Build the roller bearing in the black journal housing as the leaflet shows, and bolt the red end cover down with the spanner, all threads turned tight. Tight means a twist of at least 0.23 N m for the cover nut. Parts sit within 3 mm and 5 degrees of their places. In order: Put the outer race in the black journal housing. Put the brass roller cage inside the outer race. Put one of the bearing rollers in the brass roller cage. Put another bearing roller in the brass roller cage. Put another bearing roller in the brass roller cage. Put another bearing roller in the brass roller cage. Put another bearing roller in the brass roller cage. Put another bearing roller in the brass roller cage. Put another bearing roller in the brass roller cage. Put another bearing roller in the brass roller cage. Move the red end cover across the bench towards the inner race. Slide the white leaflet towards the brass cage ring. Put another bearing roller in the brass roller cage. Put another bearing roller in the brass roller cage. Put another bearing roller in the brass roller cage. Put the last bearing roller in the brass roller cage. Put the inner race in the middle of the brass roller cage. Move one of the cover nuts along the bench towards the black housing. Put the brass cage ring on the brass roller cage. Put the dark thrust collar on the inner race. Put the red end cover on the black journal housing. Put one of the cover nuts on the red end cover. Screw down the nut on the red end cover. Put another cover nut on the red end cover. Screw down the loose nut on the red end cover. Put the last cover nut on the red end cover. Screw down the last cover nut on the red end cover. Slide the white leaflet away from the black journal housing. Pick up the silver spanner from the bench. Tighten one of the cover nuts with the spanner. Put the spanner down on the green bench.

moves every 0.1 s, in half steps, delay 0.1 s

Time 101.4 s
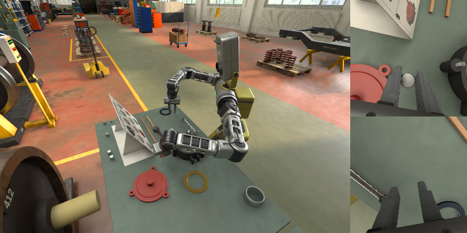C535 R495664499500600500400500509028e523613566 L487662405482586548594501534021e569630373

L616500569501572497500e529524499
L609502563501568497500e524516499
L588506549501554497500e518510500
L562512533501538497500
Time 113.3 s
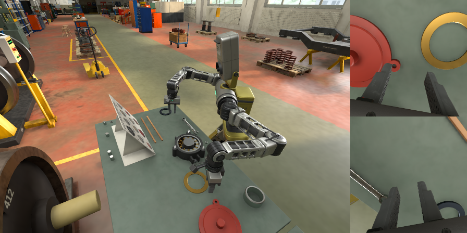C535 R495664499500600500400500509028e523613566 L537667362500600499511501599050e606622378

L466498623502556499500e469504489
L466496623502554499500e460508484
L465496626503554501500e446504483
L465498624501556502500e426508482
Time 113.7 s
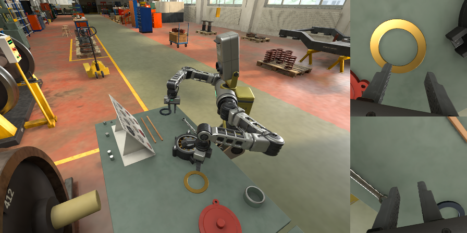C535 R495664499500600500400500509028e523613566 L529666389500600499550500586050e597623375

L466498623500556500500
L466496623502554499500
L466498623502554499500
L465498621502554499500
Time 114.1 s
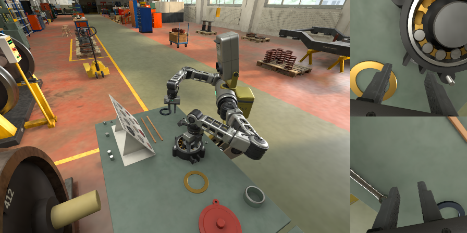C535 R495664499500600500400500509028e523613566 L522666416500600499581500558050e573625373

L467496616503552501500
L472498607503546501500
Re500500500 L480498580500534500500e406504535
L485498550500522500500
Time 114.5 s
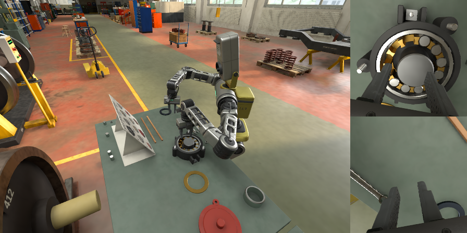C535 R495664499500600500400500509028e523613566 L515665440500600499597500524050e546627380

L491498522501510502500
hold
L500500500
hold
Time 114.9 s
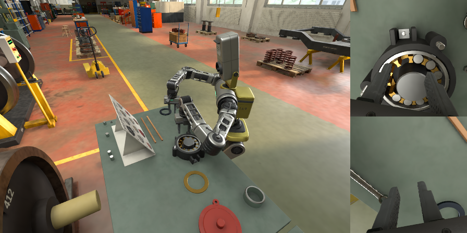C535 R495664499500600500400500509028e523613566 L514665445500600499598500518050e543627381

hold
B497500498
B488500491
B475500480
L503498501500502500500 B462501470
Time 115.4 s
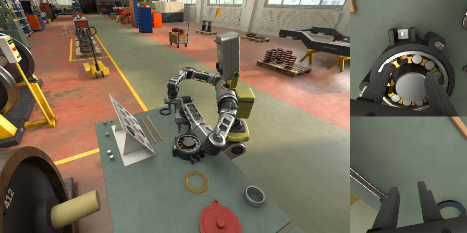C535 R498665501500600500401500511028e530613567 L516665446500600499599500516050e545627382

R503498501 B452502462
B444502456
B440503452
B439503451
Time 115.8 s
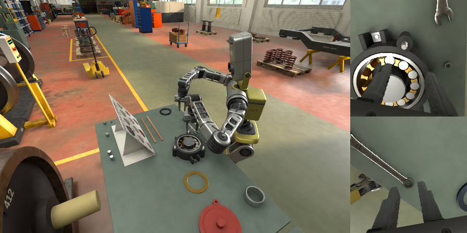C535 R521664508500600500403500523028e563613570 L532665452500600499600500503050e552627385

R500500500 L500500500 B440503452
B444502456
B452502461
B462501469
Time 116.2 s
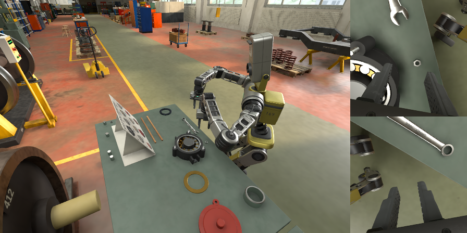C535 R548664513500600500407500537028e597613569 L551665456500600499599500489050e561627387

R497502499 L497502499 B473501478
B486500489
B499500495
B512500492
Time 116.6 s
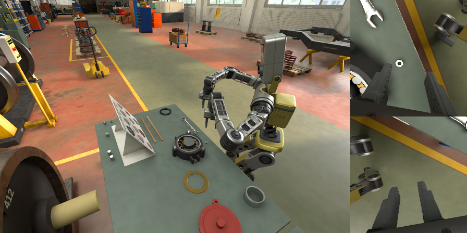C535 R559664514499600500409499542028e607613568 L559665457499600500599500483050e564627387

B525500483
B536499474
B545498466
B553498460
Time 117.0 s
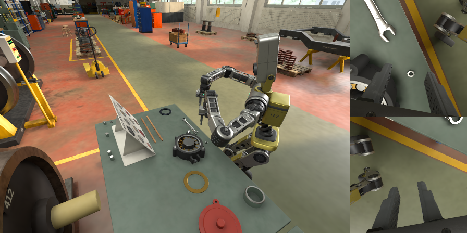C535 R551664526500600500412500547028e601613579 L547665469500600500597500477050e544627402

B559498456
B562497454
B562497454
B560497455
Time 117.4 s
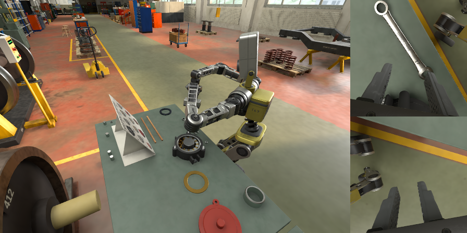C535 R535664555500600500419500559028e593613600 L524665498500600500593500464050e512627433

B555498458
B548498464
B540499471
B529499478
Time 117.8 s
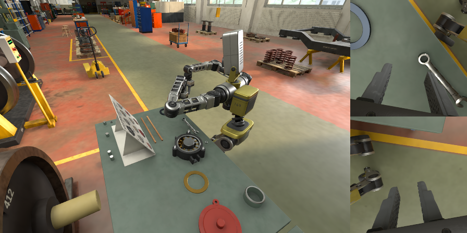C535 R526665581500600500427500568028e588613619 L507665527500600499588500453050e489627462

B517500487
hold
B500500503
L501500497 B499500509
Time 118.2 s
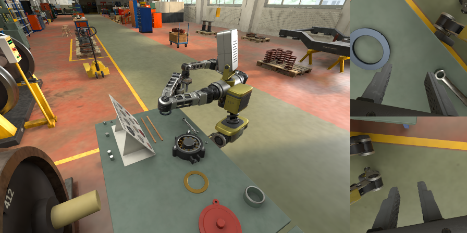C535 R523664589500600500429500571028e587613622 L503665535500600499587500450050e485627467

B501500514
B502500518
B502500523
R499500498 L500500500500498500500 B502500528
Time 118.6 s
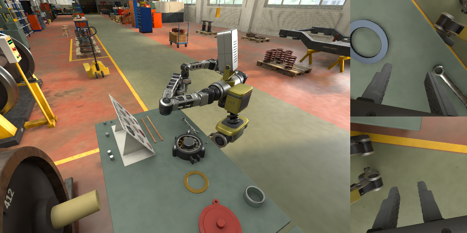C535 R520664585500600500426500567028e581613621 L503665530500600500589500454050e488627461

L499500498 B502500533
B502500538
B502500543
B503500547
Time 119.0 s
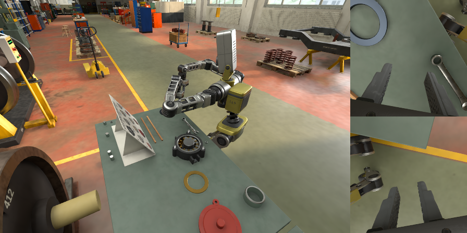C535 R513664576500600500419500559028e569613618 L502665520500600500594500465050e495627448

B503500551
R499500498 L500500500 B503500555
B503500559
B503501562
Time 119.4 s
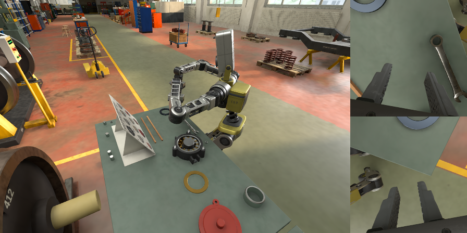C535 R505664561500600500411500545028e553613612 L503665504500600499598500480050e508627432

B504501566
B504500569
B504500572
L502500499 B504500574
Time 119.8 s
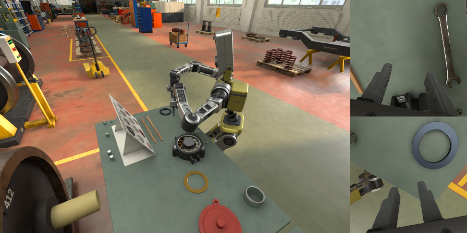C535 R498664541500600500403500525028e534613600 L507665485500600499600500501050e528627415

B504500577
B504500579
B504501580
B504501582
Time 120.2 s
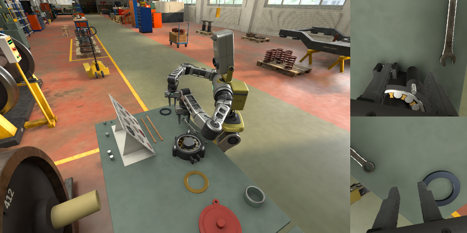C535 R495664517500600500400500502028e516613582 L518665464500600499597500525050e555627401

B504500583
B505500584
B505500585
B505500585
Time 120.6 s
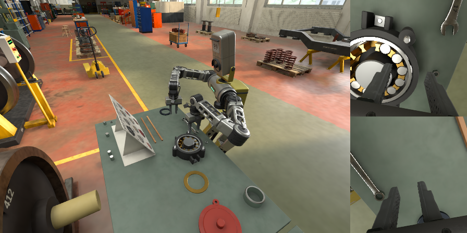C535 R499664490500600500403500476028e502613559 L535665445500600499587500549050e587627394

B504501585
B504501584
B504500584
B505500583
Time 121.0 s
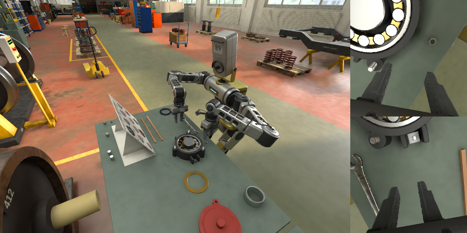C535 R510664465500600500413500452028e494613533 L556665431500600500572500570050e619627396

B505500581
B504500580
B504501578
B504501576
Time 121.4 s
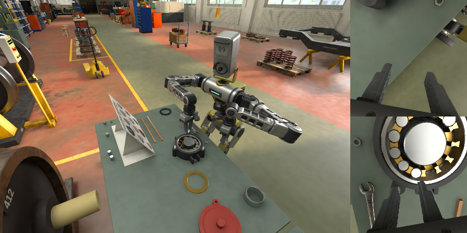C535 R525664445500600500427500431028e494613507 L578665424500600500552500585050e649627405

B504500573
B504500571
B504500568
B503500564
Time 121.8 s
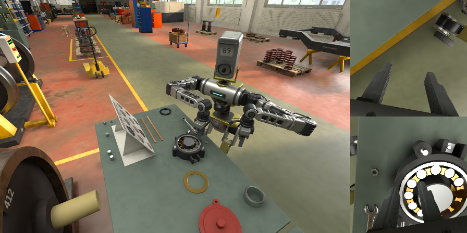C535 R543664431500600500445500417028e499613484 L600665422500600500531500595050e672627418

B503500560
B503500557
B503500554
B503500549
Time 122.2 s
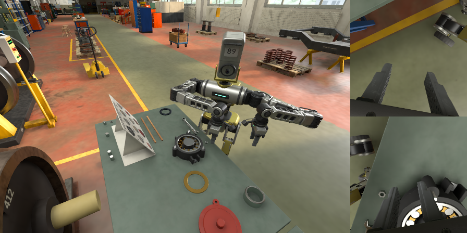C535 R560664422500600500461500408028e506613467 L618665424500600500514500599050e689627433

B502500545
B502500540
B502500536
L497500499 B502500531
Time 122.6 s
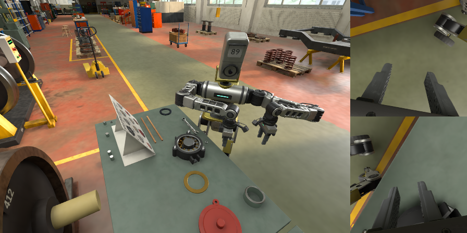C535 R573664418500600500473500404028e513613456 L630665427500600500500500600050e699627446

R497500499 B502501526
B501501521
B501500517
B500499512
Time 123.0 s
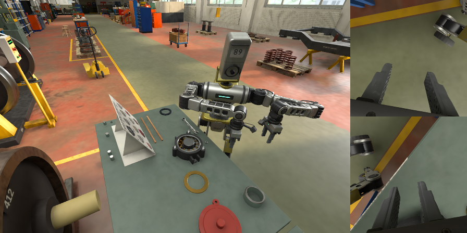C535 R581664416500600500481500402028e518613450 L637665429501600500493500600050e703627452

R498500501 B500500506
hold
hold
hold
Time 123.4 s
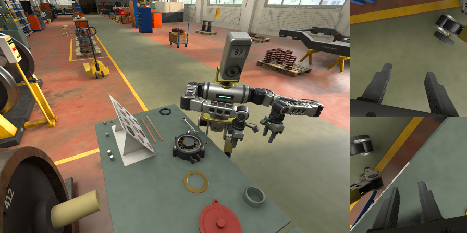C535 R582664416500600500482500402028e518613449 L638665430501600500491500600050e704627453

hold
hold
R493500504500502500492
R481500512498508501500
R456498525499518503500
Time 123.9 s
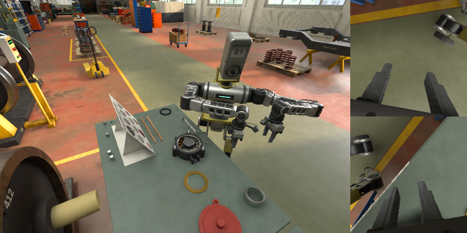C535 R581664417500600500481500402020e516613450 L638665430501600500491500600050e704627453

R429498541497528504500
R406496553496536505500
R394496561496540506500
R391496563496544506500
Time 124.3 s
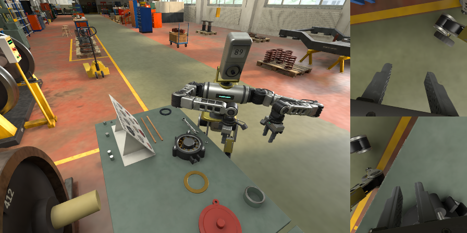C535 R564664426497600497459496409020e497611458 L638665430501600500491500600050e704627453

R389498564495544507500
R388498566495544507500
R388496566494544505500
R389496564494544505500e420500604
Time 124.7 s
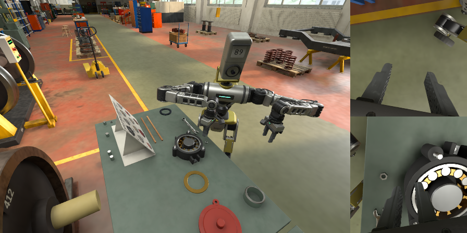C535 R540663441491599494432490428020e477611476 L638665430500600500491500600050e704627453

R389496564494544505500
R389496564493544504500
R389496564491542505500
R387496565491542505500
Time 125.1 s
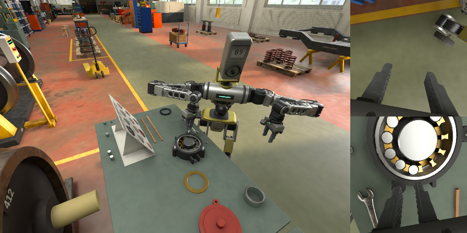C535 R516662454487599492412484455020e462615503 L638665430500600500491500600050e704627453

R387496565491544505500
R389496564490544503500
R389496564488542504500
R387494565488542504500
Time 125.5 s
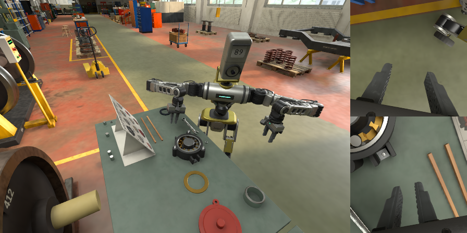C535 R491662468482598489403481487020e460626535 L638665430500600500491500600050e704627453

R387496565488544504500e537550616
R386496563488544504500e541550598
R386496563487542502500e547526593
R387496565487542502500e550496589
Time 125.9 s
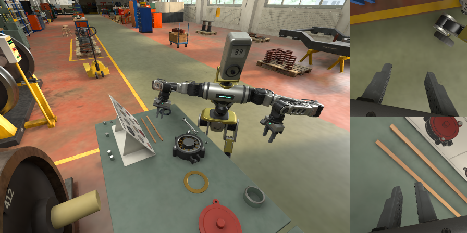C535 R467661482477596486404480521020e470635558 L638665430501600500491500600050e704627453

R386494567486542503500e548492572
R385494566485542501500e539506550
R384494564485542501500e528508533
R387496565483542502500e523508524
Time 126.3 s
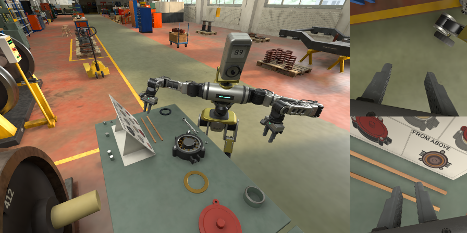C535 R442660496472595484416484552020e478635570 L638665430501600500491500600050e704627453

R387496565483542502500e514508513
R387496565482540500500e504508503
R389498564484540499500e495506494
R400496556485536501500e490500489
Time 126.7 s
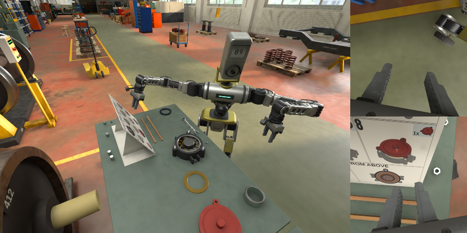C535 R418659511467592481436493577020e479636571 L638665430501600500491500600050e704627453

R416496543487528502500e486496485
R430496518492518502500e479492477
R438498493496510500500e471490465
R450500481
